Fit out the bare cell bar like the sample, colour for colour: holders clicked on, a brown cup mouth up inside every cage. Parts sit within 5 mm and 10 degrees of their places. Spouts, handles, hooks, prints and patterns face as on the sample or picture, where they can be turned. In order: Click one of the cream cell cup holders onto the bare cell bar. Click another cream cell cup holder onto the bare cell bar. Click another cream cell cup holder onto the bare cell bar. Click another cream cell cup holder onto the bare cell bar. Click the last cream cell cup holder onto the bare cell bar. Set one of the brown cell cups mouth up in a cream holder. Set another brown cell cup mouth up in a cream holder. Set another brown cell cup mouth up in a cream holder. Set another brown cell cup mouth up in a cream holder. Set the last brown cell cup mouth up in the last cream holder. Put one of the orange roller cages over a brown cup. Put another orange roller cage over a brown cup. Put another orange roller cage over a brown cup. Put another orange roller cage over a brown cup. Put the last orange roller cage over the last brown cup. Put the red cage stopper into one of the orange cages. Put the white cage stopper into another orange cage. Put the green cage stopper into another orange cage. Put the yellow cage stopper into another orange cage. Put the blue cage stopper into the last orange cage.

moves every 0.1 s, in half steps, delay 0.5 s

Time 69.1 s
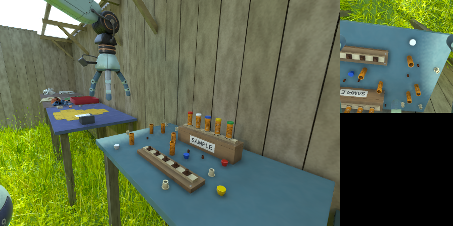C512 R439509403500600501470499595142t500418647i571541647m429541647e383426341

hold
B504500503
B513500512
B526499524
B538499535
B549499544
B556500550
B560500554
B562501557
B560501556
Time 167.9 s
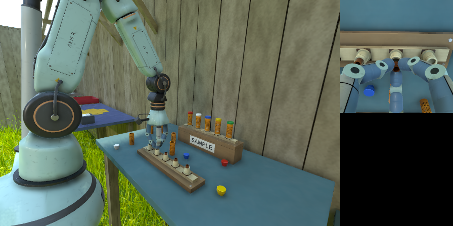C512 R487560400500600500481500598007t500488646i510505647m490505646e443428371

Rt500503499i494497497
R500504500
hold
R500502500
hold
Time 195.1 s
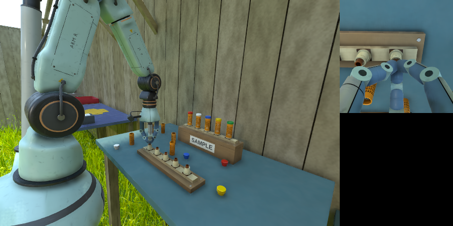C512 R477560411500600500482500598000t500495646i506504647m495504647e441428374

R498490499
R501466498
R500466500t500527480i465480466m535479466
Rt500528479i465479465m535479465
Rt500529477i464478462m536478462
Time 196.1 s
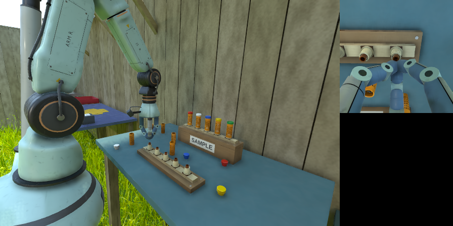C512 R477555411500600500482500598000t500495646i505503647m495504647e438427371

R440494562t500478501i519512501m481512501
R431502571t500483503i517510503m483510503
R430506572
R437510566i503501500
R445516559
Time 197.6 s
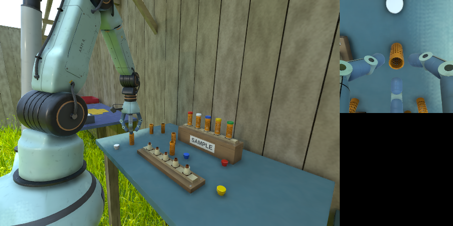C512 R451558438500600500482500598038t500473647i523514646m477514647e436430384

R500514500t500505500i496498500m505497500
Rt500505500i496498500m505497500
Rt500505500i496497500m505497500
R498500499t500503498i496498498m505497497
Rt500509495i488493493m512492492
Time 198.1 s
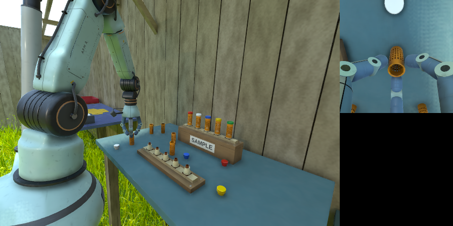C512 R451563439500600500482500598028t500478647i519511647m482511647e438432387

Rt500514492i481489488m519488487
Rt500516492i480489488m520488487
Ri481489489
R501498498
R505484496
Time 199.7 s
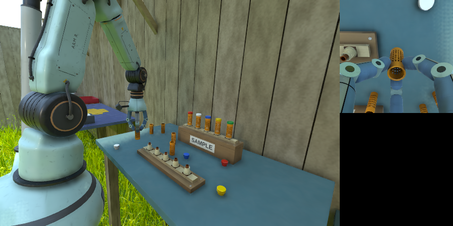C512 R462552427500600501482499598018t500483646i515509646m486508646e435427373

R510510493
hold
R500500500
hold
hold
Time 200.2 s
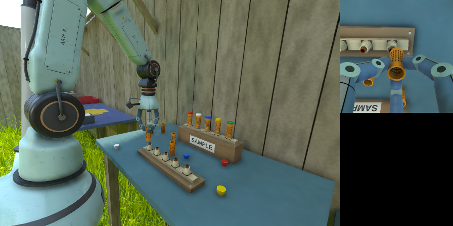C512 R476547412499600501482499598018t500483646i515509646m486508646e434425366

R498508499
R498516499
R500518500
R500516500
R500514500
R500514500i482489489m520490488
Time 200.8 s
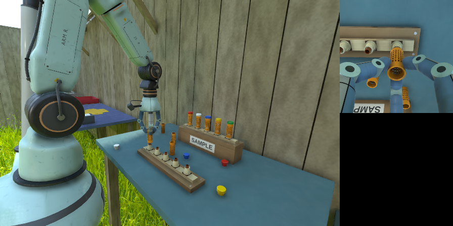C512 R478549411500600500481500598018t500483646i515509646m486508646e435426367

R498516499
R500518500
R499518502
R499518502
R500518500
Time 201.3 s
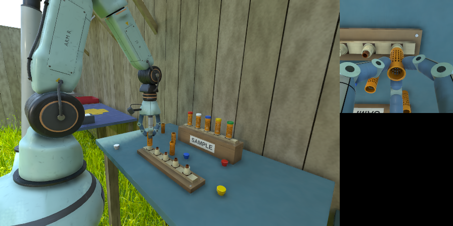C512 R478553411500600500482500598018t500483646i515509646m486508646e437426369

R500516500m518489489
R498514499
Ri481490489m519488488
hold
hold
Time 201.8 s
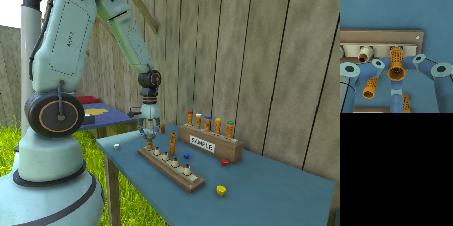C512 R478556411500600500482500598018t500483646i516508646m487509646e439427372

R500506500t500507497i490494496m510494495
R500502500t500499500i500500501m501500500
R500502500t500498500i502501500m498501500
R500498500t500496500i503502500m497502500
R500482500t500493500i506504500m492504500
R500462503t500492500i507504500m491505500
R498456516t500495501i504502501m494503501
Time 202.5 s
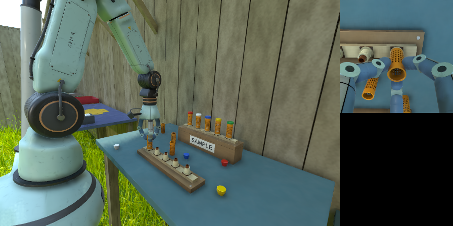C512 R478557411500600500481500598018t500483646i516509645m486509646e439427372

R497462535
R497474562
R495486585
R492496596
R492504598t500499500
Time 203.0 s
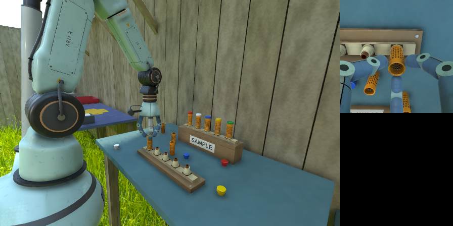C512 R478552411500600500482500598033t500475646i522512646m479513646e437426369

R492508598
R491510600i500501500
R492510598
R492512598
R494516597
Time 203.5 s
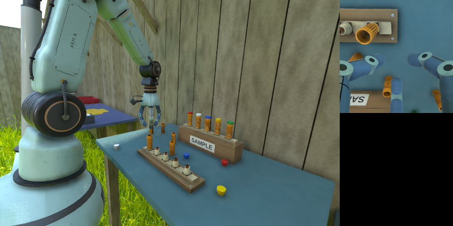C512 R476546429500600499481501598038t500473647i523513647m476514647e439428375

R492520596
R492524588
R493528577
R497532552
R499530529
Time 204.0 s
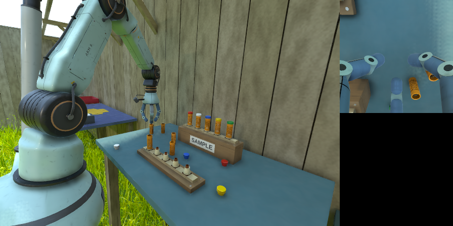C512 R474548457500600499482501598038t500473647i523514647m477514647e444436394

R499518512
hold
hold
hold
R500514500t500505500i496497500m505497500
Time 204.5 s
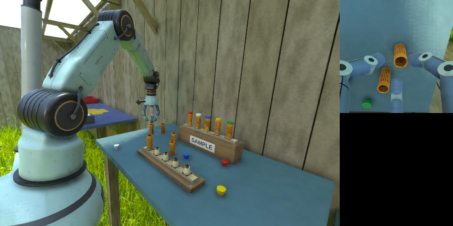C512 R472555479500600499481501598038t500473647i523514647m477514647e447447410

R500528500
R500530500t500505500i495497500m505497500
R498524499t500505500i495497500m505497500
R498514499t500505500i495497500m505497500
Rt500505500i495497500m505497500
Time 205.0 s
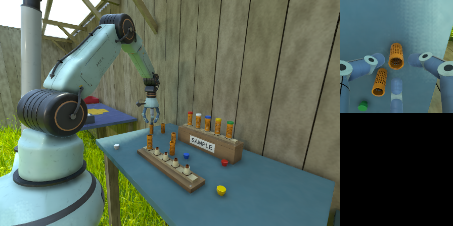C512 R472558480500600500481500598038t500473647i523514647m477514647e447449412

Ri495497500m503498500
Rt500506497i492495496m508495496
Rt500512494i485491491m516491491
Rt500517491i479488486m522487486
Rt500516492i481489487m521488487
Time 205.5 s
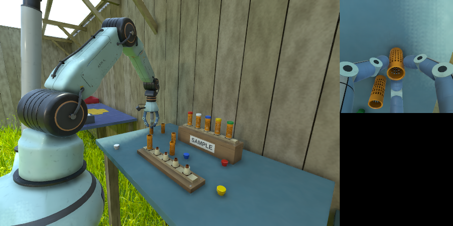C512 R472564480500600500481500598023t500480647i517510647m483510647e448451414

hold
R502498497i482489488m521489487
R512490484
R523480465
R534474440
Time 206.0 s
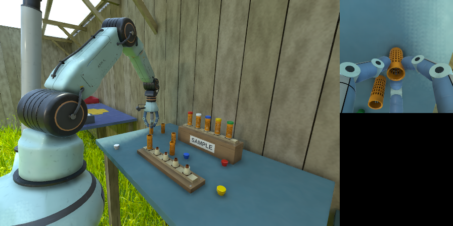C512 R472564480500600500481500598018t500482646i514509647m485509647e448451414

R541472424
R543474415
R539478410
R533478408
R529478407
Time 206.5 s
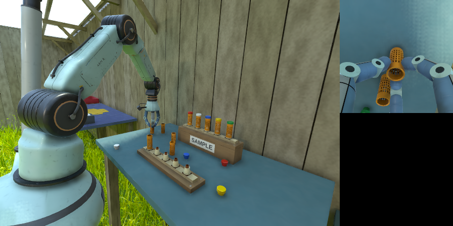C512 R473562478500600500481500598018t500483646i514509646m485508647e449449411

R522478405
R518480404
R512480402i483488489
R508482402
R502482402
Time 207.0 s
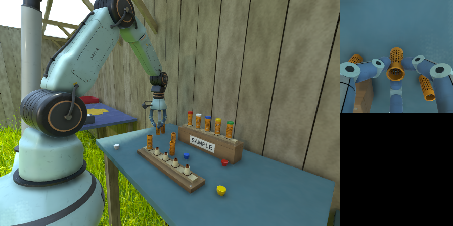C512 R485555453500600501482499598018t500483646i514509646m485508647e450438395

R496484403
R491490407
R487496416
R489502437
R494508461
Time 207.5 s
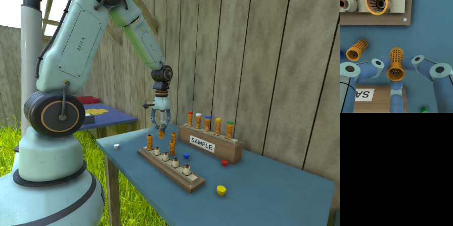C512 R489550426500600501481499598018t500482646i514508646m485508647e445430378

R497508480
hold
hold
hold
R500510500
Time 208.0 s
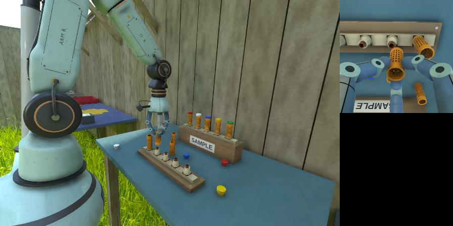C512 R487548403500600501481499598018t500482646i514508646m485508646e436426366

R500518500
R502518501
R500514500
R497514500
R497514500
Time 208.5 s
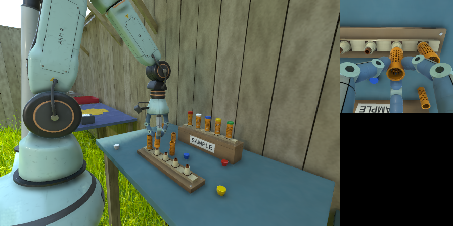C512 R487549400500600500481500598018t500482646i514508646m485508646e435425366

R499516502
R500516500
R500516500
R500516500
R499518502
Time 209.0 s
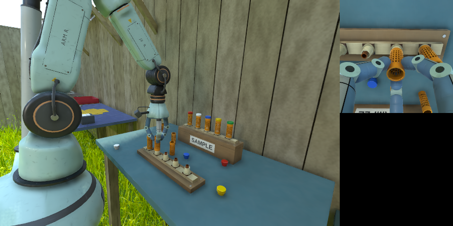C512 R487553400500600500482500598018t500483646i515508646m486508646e438426368

R500516500
R500514500
Ri480489488m519489488
hold
hold
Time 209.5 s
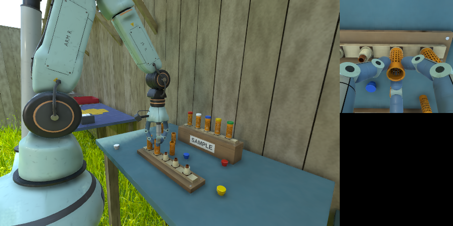C512 R487557400500600500482500598018t500483646i515508646m486508646e441427370

R500506500t500508497i490494495m510494495
R500502500t500499500i500499500m501500500
R500502500t500498500i502501500m499501500
R500498500t500496500i503502500m497502500
R500482500t500492500i507504500m493504500
R500462503t500492500i507504500m492505500
R500456517t500495500m494503500
R501462536i503502501m497501501
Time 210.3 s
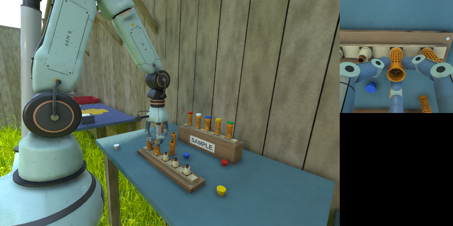C512 R487557400500600500481500598019t500482646i515509646m485509646e441427370

R504476565i501501501
R505488588
R504498600
R506506601
R506510601
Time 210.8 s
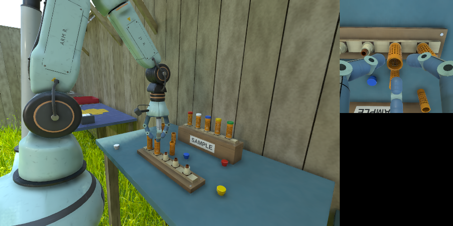C512 R487550402500600500481500598037t500473646i523513646m477514646e437426367

R506512601
R503512601
R503512601
R504514602
R506514601
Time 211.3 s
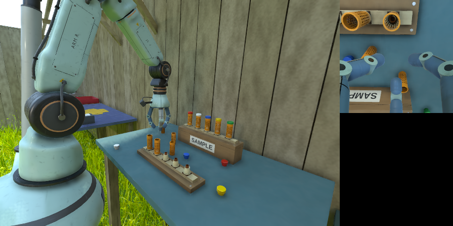C512 R488547425500600499481501598039t500473646i524514647m476514647e443429376

R504516600
R505516598
R504520592
R503522584
R502522561
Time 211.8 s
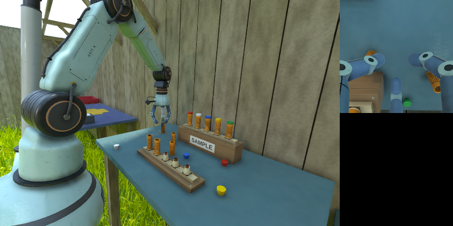C512 R489550453500600499481501598039t500473646i524514647m476513647e450438394

R502520538
R501512518
hold
hold
hold
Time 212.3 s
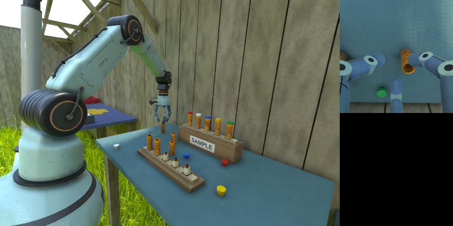C512 R490555479500600499481501598039t500473646i524514647m476513647e455452412

R500516500t500504501i495497500m505497500
R498528499
R498530499t500505500i495497500m505497500
R500524500t500506500i495497500m505497500
R500514500t500506500i495497500m505497500
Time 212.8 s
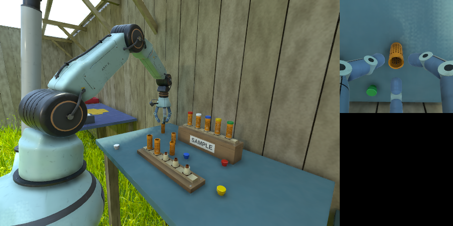C512 R490557484500600500481500598039t500473646i524514647m476513647e455456415

Rt500505500i495497500m505497500
Ri495497500m506497500
Rt500506497i492495496m508496496
Rt500512494i485491491m516491491
Rt500517491i479488486m521488486
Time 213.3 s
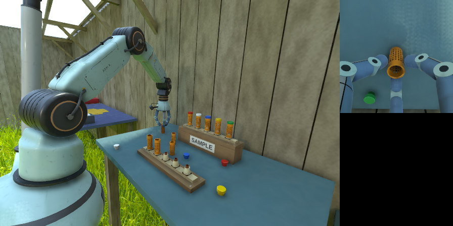C512 R490563484500600500481500598027t500478647i518511647m482510647e456458417

hold
hold
R505482484i481489488
R508462462
R513452435
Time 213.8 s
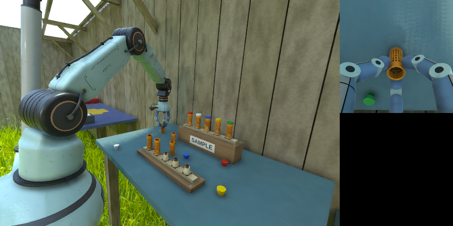C512 R490564484500600500481500598019t500482647i515509647m485508647e456459417

R517452413
R519456400
R517460396
R515464395
R512468395
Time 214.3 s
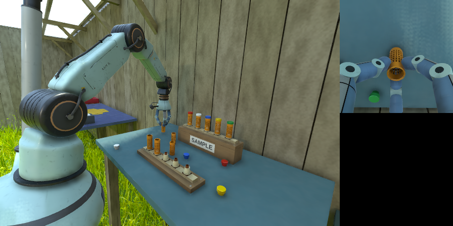C512 R491560480500600500481500598018t500483646i514509647m485508647e456455414

R511470394
R509470393
R506472393
R505476392
R503478391
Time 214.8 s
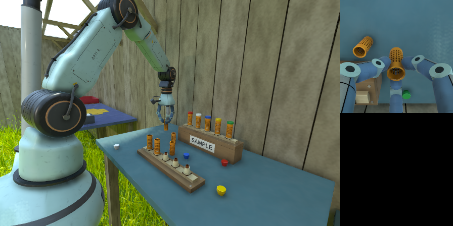C512 R495549454500600501481499598018t500483646i514509647m485508647e453439394

R500484391
R499492390
R496504393
R495520409
R495534429
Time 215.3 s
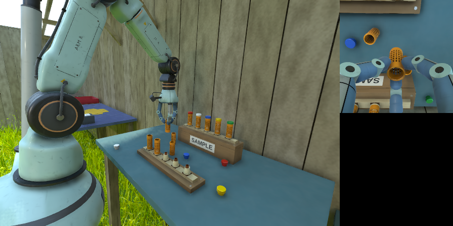C512 R497541424500600501481499598018t500483646i514509647m485508647e444429376

R497542456
R500540480
R500524493
Ri481488488
hold
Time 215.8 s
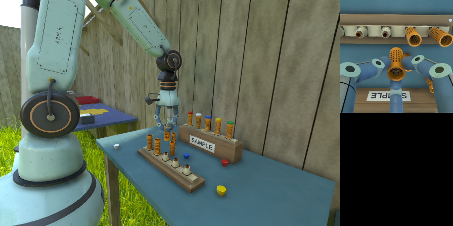C512 R496541395500600501481499598018t500483646i514509647m485508647e435425365

R500500500
R500502500
R499510502
R499516502
R500516500
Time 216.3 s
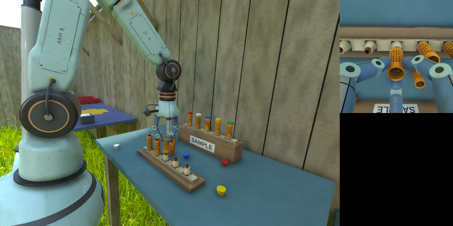C512 R496549389500600500481500598018t500483646i514508647m485508647e438426366

R500516500
R500514500
R500514500
R498518499
R498520499
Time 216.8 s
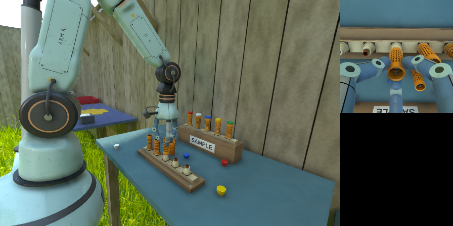C512 R496551389500600500481500598018t500483646i514508647m485508647e440426366

R500520500
R500518500
R500518500
R500518500
R500516500
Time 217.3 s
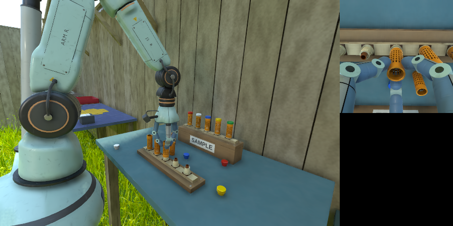C512 R496554389500600500481500598018t500483646i514508646m485508647e442427367

hold
hold
R500508500t500508497i490494495m510494495
R500502500t500500501i499500500m501500500
R500502500t500498500i502501500m498501500
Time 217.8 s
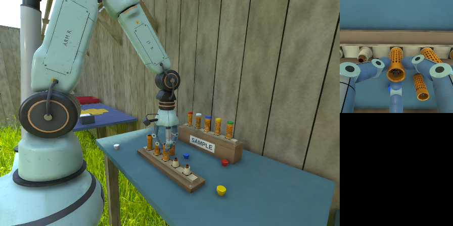C512 R496557389501600500481500598017t500483646i514508646m486508646e444428369

R500498500t500496500i503502500m497502500
R500480500t500492499i508504500m493504500
R500460503t500491500i508504500m492505500
R505456514t500495500i505503500m495504500
R509466529m498502500
R517488552
R524510572
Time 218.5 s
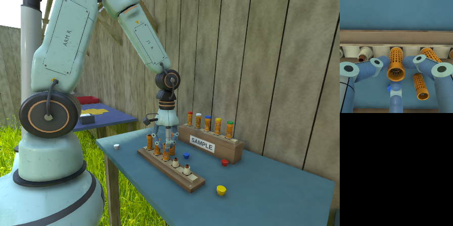C512 R496556389500600500481500598023t500480646i517510646m483509646e444428368

R525528581
R524538579
R516540559
R510536534
R505522514
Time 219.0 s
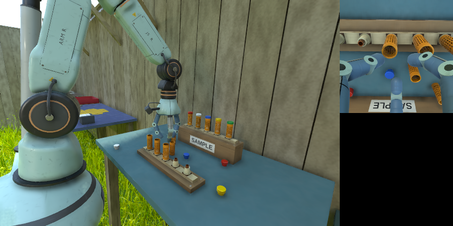C512 R498548396500600500481500598038t500473646i523513646m477514646e441427368

hold
hold
hold
R498516499t500504500i496498500m504498500
R497530500
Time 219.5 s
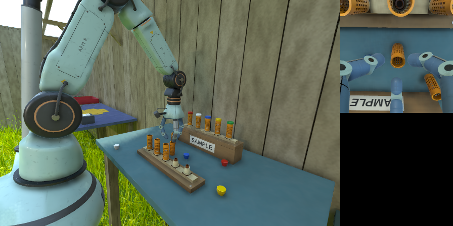C512 R503557413500600499481501598038t500473646i523513646m477514646e453433379

R499530502t500504500m504498500
R500524500t500504500i496498500m504497500
R498514499t500504500i496498500m504497500
Rt500504500i496498500m504497500
R500500500t500504500i496497500m504498500
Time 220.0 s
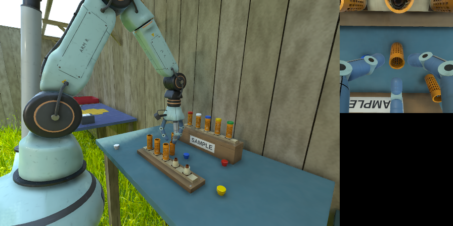C512 R503559413500600500481500598037t500473646i523513646m477513646e454434380

Rt500504500i496497500m504498500
Rt500502499i497498498m504498498
Rt500508496i489494494m511493494
Rt500514493i482490489m518489489
Rt500516492i481489488m519489488
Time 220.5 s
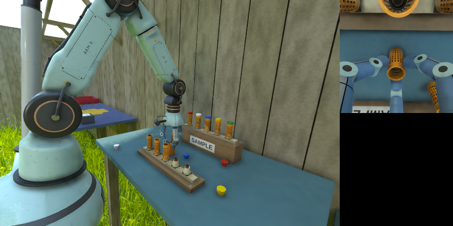C512 R503564413500600500482500598023t500480646i517510646m483510647e457436382

R501498498
R503482492
R506466485
R512458469
R518458451
